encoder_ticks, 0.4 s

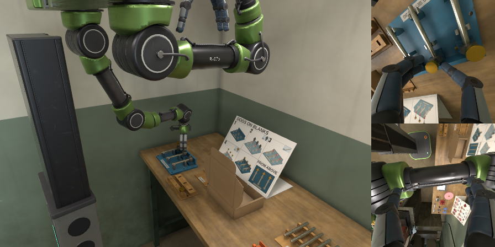R joints 0 78 130 0 112 0, 259 -218 1631, 0 0 -100, 100 0 0, 126, tips 0 -75 146, 12 74 147, -12 74 147. L joints 8 18 69 -18 -67 -135, 578 302 940, -15 -18 -97, 64 73 -24, 35, tips 0 25 145, 12 -25 147, -12 -29 147. Torso joints 835. Base. Camera -189 -737 1642, 55 74 -39, 80 -60 0
2044,2934,3532,2045,3322,2050,126,0,-75,146,12,74,147,-12,74,147,2139,2249,2836,1839,1282,516,35,0,25,145,12,-25,147,-12,-29,147,835,0,0,2048

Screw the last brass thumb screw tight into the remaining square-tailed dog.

2044,2935,3533,2045,3320,2050,126,0,-75,146,12,74,147,-12,74,147,2139,2243,2875,1844,1251,505,33,0,24,145,12,-25,147,-12,-25,146,835,0,0,2048
